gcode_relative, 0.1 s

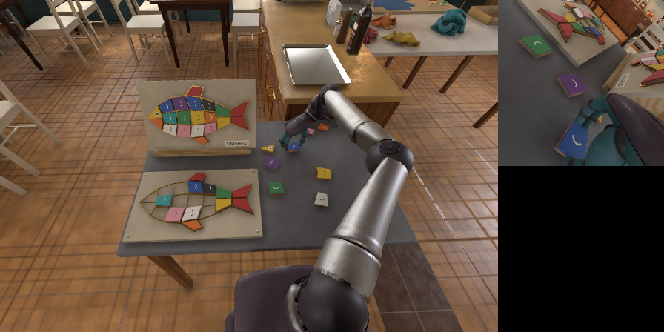R 645 -65 31, 0 0 -100, -25 97 0, 46, tips 15 16 124, 23 77 125, 7 77 125, -10 40 61, -21 40 55. Base. Head -3 52. Camera 19 149 704, 62 -3 -79, -5 -100 0

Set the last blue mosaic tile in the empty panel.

G91 G1 X-9.8 Y16.7 Z8.4 A0.0 B0.0 C0.0 S31.2
M100 (little) -0.6 -0.2 -1.6
